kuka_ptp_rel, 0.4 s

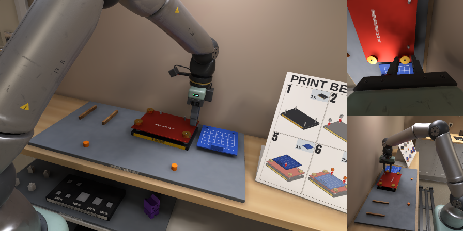R joints 38 30 10 90 -6 60 -117, 512 -286 913, 0 0 -100, 100 0 0, 34. Torso joints 423. Camera -142 -354 1261, 87 18 -46, 25 -96 9

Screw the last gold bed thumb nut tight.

PTP_REL {A1 3.86, A2 0.68, A3 5.28, A4 -0.35, A5 -2.72, A6 0.71, A7 -22.80}
GRIP(12.2)
